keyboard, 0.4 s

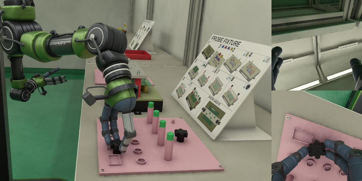R -24 295 573, 0 100 0, -56 0 83, 29, tips 0 -24 146, 12 22 148, -12 22 147. L -393 353 1439, 86 -31 41, -47 -14 87, 126, tips 0 75 145, 12 -74 147, -12 -74 147. Base. Camera 325, 2 28 96, 100 -6 0

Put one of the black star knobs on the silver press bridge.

R> r12 s1 x15 thumb 0 6 -1 index 0 -6 -1 middle 0 -5 0
